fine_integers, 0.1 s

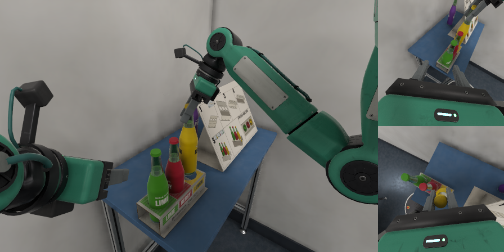R 452 -206 1095, 36 27 -89, 59 -81 -1, 27. L 429 73 1094, 32 -73 -61, -91 -41 0, 64. Base. Camera 161 213 1322, 49 -74 -45, -83 -56 3
45158,-20585,109530,-27786,-8956,-6575,2694,42890,7327,109356,20541,-13339,10139,6374,0,0,0

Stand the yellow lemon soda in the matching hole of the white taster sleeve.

44646,-20527,109433,-27779,-8995,-6537,0,42896,7323,109358,20555,-13349,10131,6374,-6,-4,-2
